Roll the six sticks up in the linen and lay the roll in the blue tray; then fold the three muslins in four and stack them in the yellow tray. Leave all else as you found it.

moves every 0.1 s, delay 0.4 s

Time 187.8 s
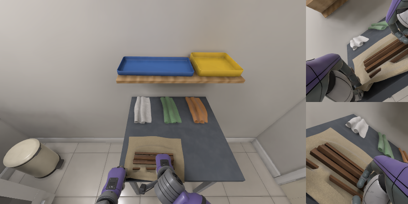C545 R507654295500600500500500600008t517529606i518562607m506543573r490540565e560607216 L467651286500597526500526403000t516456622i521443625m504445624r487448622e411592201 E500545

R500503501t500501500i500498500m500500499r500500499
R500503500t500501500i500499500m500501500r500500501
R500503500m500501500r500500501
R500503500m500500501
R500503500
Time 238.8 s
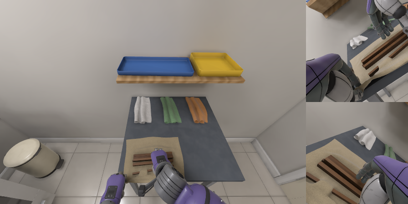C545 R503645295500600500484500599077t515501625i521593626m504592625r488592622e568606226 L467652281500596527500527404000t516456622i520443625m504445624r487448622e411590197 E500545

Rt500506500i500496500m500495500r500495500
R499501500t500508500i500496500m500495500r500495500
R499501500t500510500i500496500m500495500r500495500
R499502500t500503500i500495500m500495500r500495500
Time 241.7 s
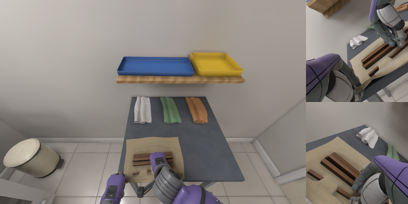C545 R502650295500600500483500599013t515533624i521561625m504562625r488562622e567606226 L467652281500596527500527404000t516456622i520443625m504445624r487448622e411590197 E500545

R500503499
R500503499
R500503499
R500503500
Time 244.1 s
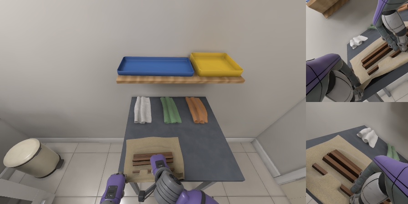C545 R502653295499600504483496599004t515536626i522556627m504554626r487550623e568606224 L467652281500596527500527404000t516456622i520443625m504445624r487448622e411590197 E500545

hold
R500501500
hold
hold
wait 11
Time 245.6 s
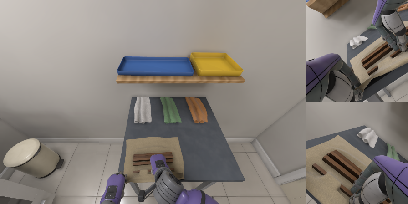C545 R502653295499600504483496599003t515536626i521555626m504554626r487549622e568606224 L467652281500596527500527404000t516456622i520443625m504445624r487448622e412590197 E500545

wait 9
R501500500
R502499500
R503499500
R504499500
R506501500
R507501500
R509501500r500499500
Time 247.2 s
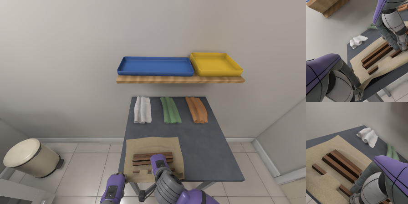C545 R502652295499600504483496599001t515538625i521555626m504553626r487549622e568606224 L467652281500596527500527404000t516456622i520443625m504445624r487448622e412590197 E500545

R509501501
R509501501
R509501500
R508501500
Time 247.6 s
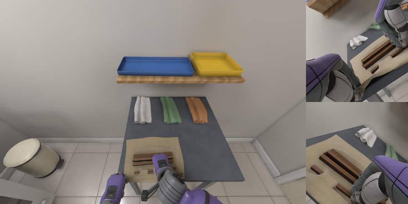C545 R505652295499600504483496599000t515543624i521553626m504552625r488548622e570605224 L467652281500596527500527404000t516456622i520443625m504445624r487448622e412590197 E500545

R506501500
hold
hold
hold
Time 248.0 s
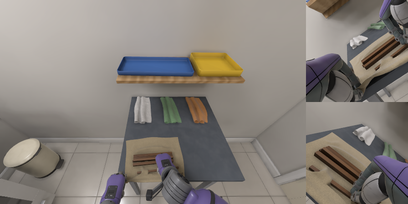C545 R508652295499600504483496599000t515543624i521553626m504552625r488547622e573604224 L467652281500596527500527404000t516456622i520443625m504445624r487448622e412590197 E500545

R502501500
R505501500
R508501501
R509501501
R510501501
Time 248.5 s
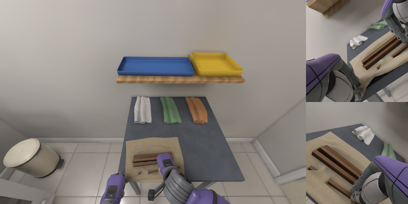C545 R509652295499600504483496599000t515543624i521553626m504552625r488547622e574604223 L467652281500596527500527404000t516456622i520443625m504445624r487448622e412590197 E500545

R511501501
R511501501
R510501501
R510501501
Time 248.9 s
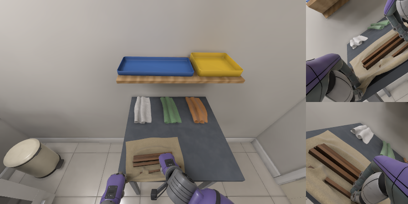C545 R512652296499600504483496599000t515543624i521553626m504552625r488547622e577603223 L467652281500596527500527404000t516456622i520442625m504445624r487448622e412590197 E500545

R510501501
R511501501
R511501501e511495502
R510501501
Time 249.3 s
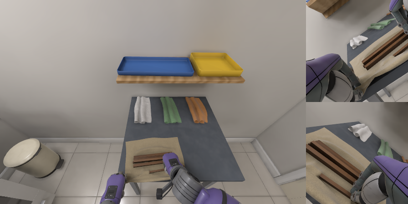C545 R516652296499600503483496599000t515543624i521553626m504552625r488547622e580601223 L467652281500596527500527404000t516456622i520443625m504445624r487448622e412590197 E500545

R510501501
R508501501
R506501500
R503501500
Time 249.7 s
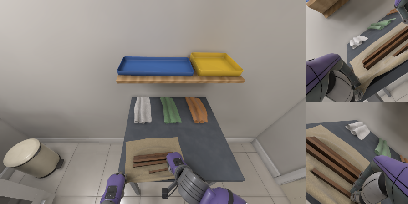C545 R520652296499600504483496599000t515543624i521553626m504552625r488547622e584599223 L467652281500596527500527404000t516456622i520443625m504445624r487448622e412590197 E500545

hold
hold
hold
hold
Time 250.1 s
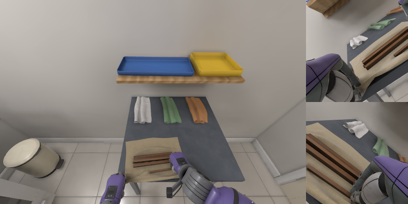C545 R523652297499600504483496599000t515543624i521553626m504552625r488547622e587598223 L467652281500596527500527404000t516456622i520443625m504445624r487448622e411590197 E500545

hold
R499499499500501500500
R497497499500502500500t501502499i500498499m500500499r500502500
R496496499500502500500t500499499i500500499m500502500r500506500
R495496499500502500500t500494500i500504500m500505501r500510501
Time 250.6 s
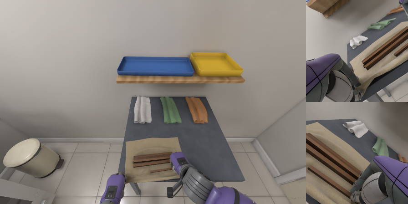C545 R524652297499600504484496599000t515543624i521553626m504552625r488547622e587598223 L467652280500596527500527404000t516456622i520443625m504445624r487448622e411590197 E500545

R494497499t500496501i500503500m500503501r500507500
R493499499500501500500t500494500i500505500m500505500r500507500
R493500499t500497500i500503500m500503500
R493501498t500496500i500504500m500504500r500504500
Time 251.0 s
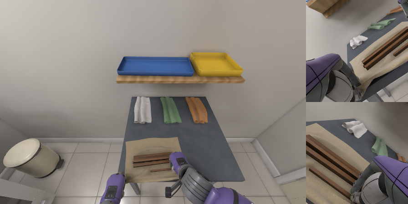C545 R523651296499600504486496599000t515541624i521553625m504553625r488551622e586598222 L467652280500596527500527404000t516456622i520443625m504445624r487448622e411590197 E500545

R492501498
R494502499m500502500r500502500
R496502500
R498503500
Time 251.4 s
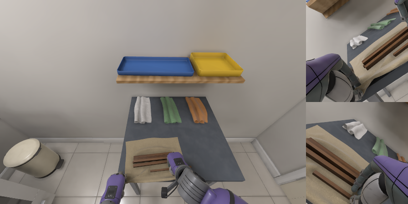C545 R520650296499600504487496599008t515536624i521558625m504558625r488559622e583600222 L467652280500596527500527404000t516456622i520443625m504445624r487448622e411590197 E500545

R499503500
R500504499
R500504499
R500504500
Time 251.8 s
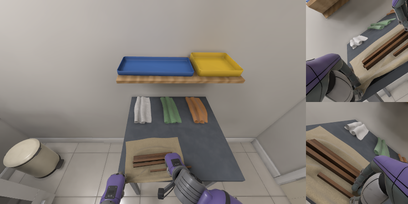C545 R518651295499600503487496599012t515534624i521560625m504561625r488561622e581601222 L467652280500596527500527404000t516456622i520443625m504445624r487448622e412590197 E500545

R500503500
R500502500
R500502500
hold
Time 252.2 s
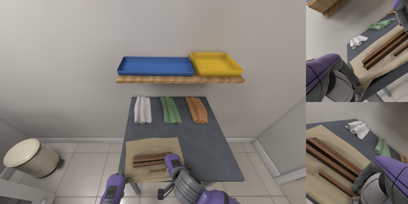C545 R518653295499600503487496599012t515534624i521560625m504561625r487561622e580601221 L467652280500596527500527404000t516456622i520443625m504445624r487448622e411590197 E500545

Rt501499500
hold
hold
Rt500505500i500496500m500496500r500494500
hold
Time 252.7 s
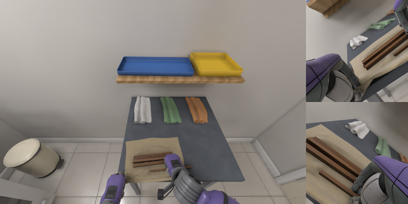C545 R517653295499600504487496599012t515533624i521560625m504560625r487561622e580601221 L467652281500596527500527404000t516456622i520443625m504445624r487448622e411590197 E500545

Ri500495500m500496500r500494500
Rt500499500i500495500m500501500r500494500
Rt500504499i500498499m500499500
Rt501508498i500497499
Rm500498500r500498499
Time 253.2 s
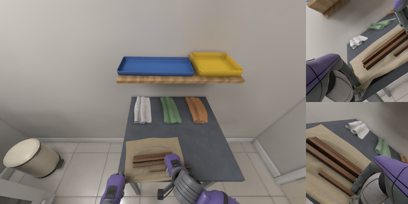C545 R517653295499600504487496599006t515536625i521557625m504557625r487556622e580601221 L467652281500596527500527404000t516456622i520443625m504445624r487448622e411590197 E500545

hold
Ri500495498r500498499
Rt500507498
hold
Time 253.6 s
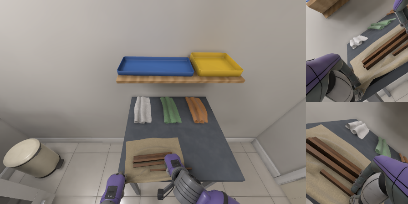C545 R517653295499600504487496599005t515537625i521557626m504556625r487552622e580601221 L467652280500596527500527404000t516456622i520443625m504445624r487448622e411590197 E500545

hold
R500501500
R500500500
R500498500500500500500
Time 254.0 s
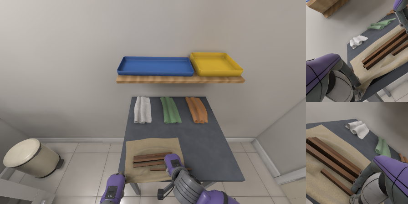C545 R517653295499600504487496599004t516537625i521557626m504556625r487551622e580601221 L467652280500596527500527404000t516456622i520443625m504445624r487448622e411590197 E500545

R500497500
R500496500
R500497500
R500496500
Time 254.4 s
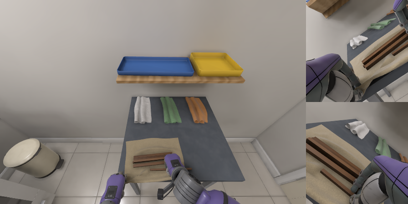C545 R517653295499600504487496599004t515537625i521557626m504556625r487551622e580601221 L467652280500596527500527404000t516456622i520443625m504445624r487448622e411590197 E500545

hold
R500497500t500501501i500498501m500496500r500501500
hold
Rt500500501m500499500
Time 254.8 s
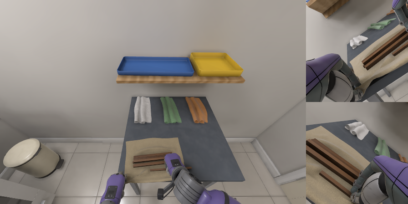C545 R517651295499600504487496599000t515542623i521554624m504555625r487550621e580601221 L467652280500596527500527404000t516456622i520443625m504445624r487448622e411590197 E500545

Rt500505499i499497499m500499500
Rt501506498i499496499m500499500
hold
Rt501506498i500496498m500498499
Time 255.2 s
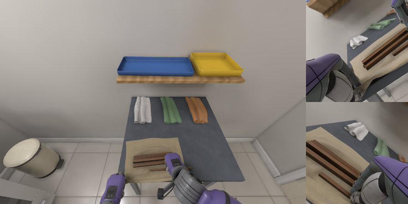C545 R517650295499600504487496599000t515541625i521553626m504551625r487551621e580601222 L467652281500596527500527404000t516456622i520443625m504445624r487448622e411590197 E500545

R503499500t501504498i500497498m500499499
R507497500500501500500t500502499i500498499m501500500
R513494500499502500500t500494500i500504500m500506500r500506500
R519491501498502500500t500493500i500506500e516492503
R521490501498502500500t500493500m500507500r500507500e518490503
R523489502499503499500t500495501i500505501m500505501r500505500e518490502
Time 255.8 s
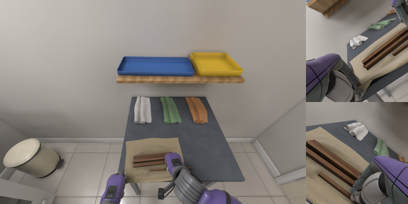C545 R518650295499600504487496599000t515543624i521553625m504551625r487551621e581601222 L467652280500596527500527404000t516456622i520443625m504445624r487448622e412590197 E500545

R519491501499502499500t500495500i500505500m500506500r500506500e514491501
R515494501499502500500t500494500i500505500m500506500r500506500
R508496501499501500500m500504500
R504499500
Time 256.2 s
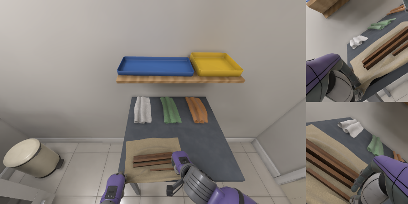C545 R526646296499600502490498600008t515536624i521558625m504558625r487558621e586598222 L467652281500596527500527404000t516456622i520443625m504445624r487448622e411590197 E500545

hold
R500500500
hold
Rt500498501i500503501m500499500
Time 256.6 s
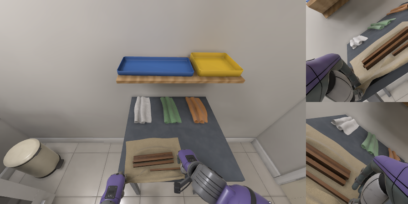C545 R531644296500600501493499600019t515530624i521563626m504564625r487564621e591595222 L467652281500596527500527404000t516456622i520443625m504445624r487448622e411590197 E500545

Rt500489502i499514502m500492494r501494497
Rt500475502i497528501m501480474r502479482
Rt501469500i495531499m502480458r502476465
Rt501470497i496526496m502490463r502483457
Ri497514496m501500478r501497469
Rm500501491r500502483
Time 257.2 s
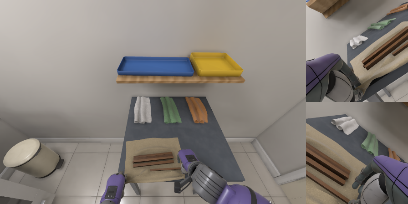C545 R531644296500600501492499600025t514526625i521569627m504561623r487563620e591595222 L467652281500596527500527404000t516456622i520443625m504445624r487448622e411590197 E500545

Rm500501496r500501492
hold
hold
hold
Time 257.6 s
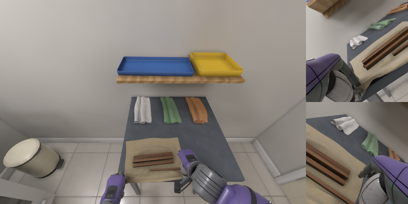C545 R531644296500600501493499600064t515493625i516601625m506542580r490539578e591595222 L467652281500596527500527404000t516456622i520443625m504445624r487448622e411590197 E500545

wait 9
R501501500t500502500i500503499
R502501500t500505501i499500500
R503502500i499500500
R504503500t500505501i500498500
R504503500500501500500t500506501
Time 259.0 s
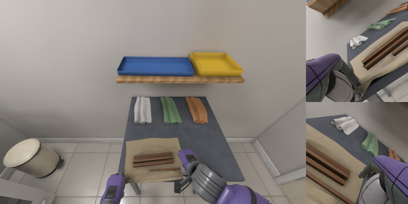C545 R531644296500600501493499600070t515488623i515601625m506544574r490540566e591595222 L467652281500596527500527404000t516456622i520443625m504445624r487448622e411590197 E500545

R504503500t500510502i501494502m500500498r500500498
R504503500t499504500i500496500m500499500r500500499
R504502500t499502500i500497500
R504502500t500504500i500495500m500500498r500501499
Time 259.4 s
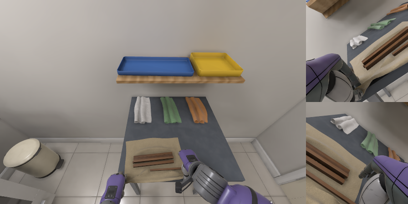C545 R532645296500600501493499600064t516493624i514600625m506544574r490540566e592594222 L467652281500596527500527404000t516456622i520443625m504445624r487448622e411590197 E500545

R504503500t500502500i500499500m500501500r500500501
R504503500t500502499i500498499
R504502501500501500500t500502499i500496497
R504502501t500503497i500494494m500500501
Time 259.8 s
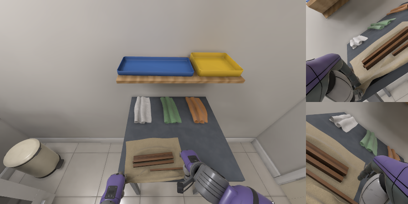C545 R534646296500600500493500600054t515500625i515595626m506543574r490540565e593594221 L467652281500596527500527404000t516456622i520443625m504445624r487448622e411590197 E500545

R504503500t500505493i500495493
R504503500t500504493i500496492
R504503500t500505491i500496492
R504503500t500505491i500496493
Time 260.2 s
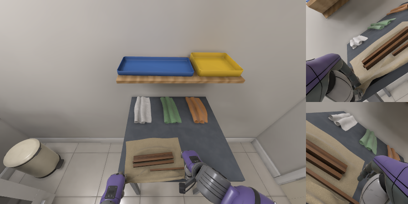C545 R536647296500600501493499600050t515503624i515592625m506544574r490540566e594593221 L467652281500596527500527404000t516456622i520443625m504445624r487448622e411590197 E500545

R504503500499501500500t500505492i500496493
R504503500t501505494i501495495
R503503500t501504496i501495497
R502504500t501505498i501496499
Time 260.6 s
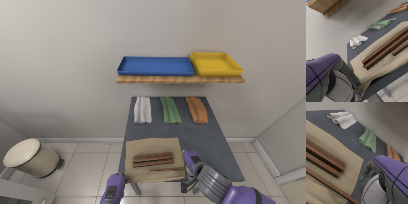C545 R537648296500600501494499600039t515509616i515583615m506544574r490540566e595592220 L467652281500596527500527404000t516456622i520443625m504445624r487448622e411590197 E500545

R502505500t500505499i500495500
R502506500t500505500i500495500
R502506500i500495500
R502505501i501496500
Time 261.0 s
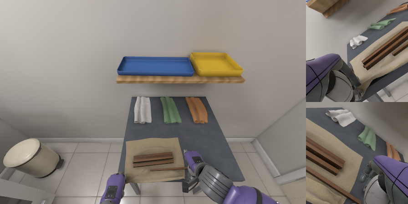C545 R539649296500600500495500600030t516516608i516577608m506544574r490540566e595592220 L467652281500596527500527404000t516456622i520443625m504445624r487448622e411590197 E500545

R502505501t501504500i501495500
R502505501i500499500
R502505500t500501499i500497499m500500498r500500499
R501504500t500499500i500498500m500499500r500501500
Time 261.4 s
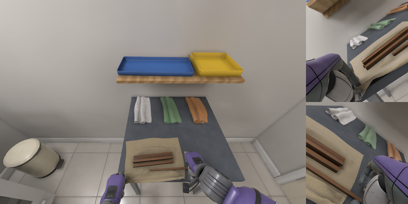C545 R540652296500600500495500600020t516522606i517570607m506544574r490540566e595592220 L467652281500596527500527404000t516456622i520443625m504445624r487448622e411590197 E500545

R501503500t500503500i500497501r500500501
Ri500498501m500500501r500500501
Rt500504500
Rt500500499
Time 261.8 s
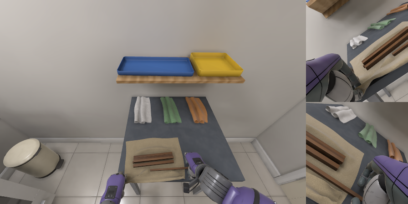C545 R541654297500600500495500600015t517525606i517567607m506544574r490540566e595592220 L467652281500596527500527404000t516456622i520443625m504445624r487448622e411590197 E500545

Rt501502499i501496498m500500498r500500498
Rt500501500i500499500m500501500r500500499
Ri500498499m500500499
R500501500t500501501i500502501m500500501r500500501
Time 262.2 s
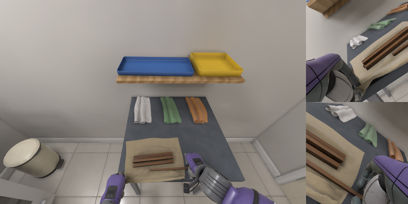C545 R541654297500600500495500600010t517528606i518564608m506543574r490540566e595592219 L467652281500596527500527404000t516456622i520443625m504445624r487448622e411590197 E500545

hold
R500502500
R500503500
R500504500
R500504500
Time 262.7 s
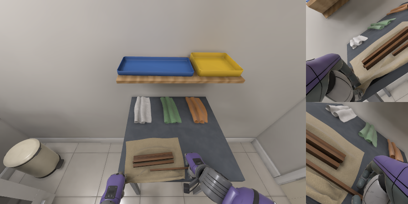C545 R541655297500600500495500600008t517530606i518562607m506544573r490540566e595592219 L467652281500596527500527404000t516456622i520443625m504445624r487448622e411590197 E500545

R500504500
R500504500
R500504501
R500504501
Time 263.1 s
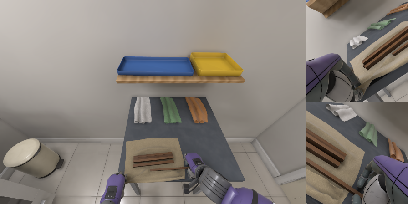C545 R541656297500600500495500600008t517530607i518564608m506543574r490540566e595592219 L467652281500596527500527404000t516456622i520443625m504445624r487448622e411590197 E500545

hold
R500501500
hold
hold
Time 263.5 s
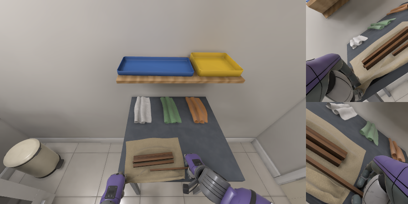C545 R541657297500600500495500600008t517530607i518564608m506543574r490540566e594593219 L467652281500596527500527404000t516456622i520443625m504445624r487448622e411590197 E500545

Rt500503500i500497500
Rt500505500i500495500
Ri500495500
Ri500495500
Ri501495500
Rt500501500i501495500
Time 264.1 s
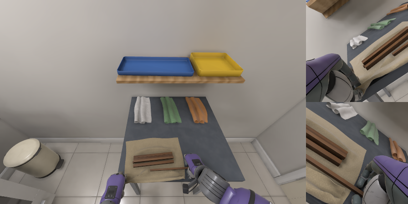C545 R541658297500600500495500600007t517531607i518563608m506543574r490540566e594593219 L467652281500596527500527404000t516456622i520443625m504445624r487448622e411590197 E500545

Rt500498499i500499499
Rt500501498i500498498m500500499r500500499
Rt501504497i501496497m500500497r500500497
hold
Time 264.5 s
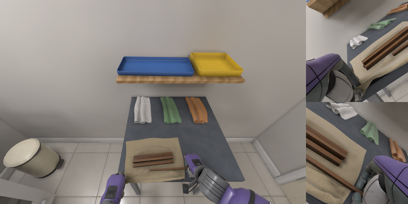C545 R541658297500600500495500600000t517535607i518557608m506543574r490540566e594593219 L467652281500596527500527404000t516456622i520443625m504445624r487448622e411590197 E500545

Rt501505498i501496498m500500497r500500497
Ri500495498m500500497r500500497
Rm500500497r500500497
Rm500500497r500500497
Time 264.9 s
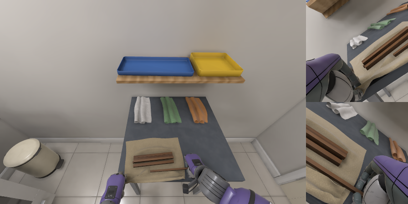C545 R541658297500600500495500600000t518535605i519555607m506544573r490540565e594593219 L467652281500596527500527404000t516456622i520443625m504445624r487448622e411590197 E500545

R500498500i501495498m500500497r500501497
R500496500
R500494500m500500497r500501498
R500493500
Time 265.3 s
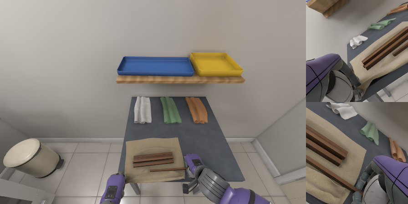C545 R541658297500600500495500600000t518536605i519555608m507544569r490540561e594593219 L467652281500596527500527404000t516456622i520443625m504445624r487448622e411590197 E500545

R500492500
R500491500m500501498r500501499
R500491500
R500492500
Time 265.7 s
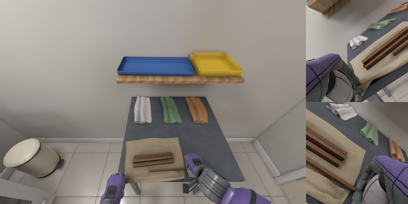C545 R541657297500600500495500600000t518536606i519554608m507544565r490541558e594592219 L467652281500596527500527404000t516456622i520443625m504445624r487448622e411590197 E500545

R500494500
R500495500
hold
hold
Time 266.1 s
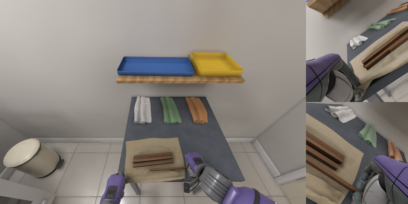C545 R541653297500600500495500600000t518536606i519554608m507544563r490542557e595592219 L467652281500596527500527404000t516456622i520443625m504445624r487448622e411590197 E500545

hold
R496499502
R493499505499499500500
R489499508498499500500e494506514
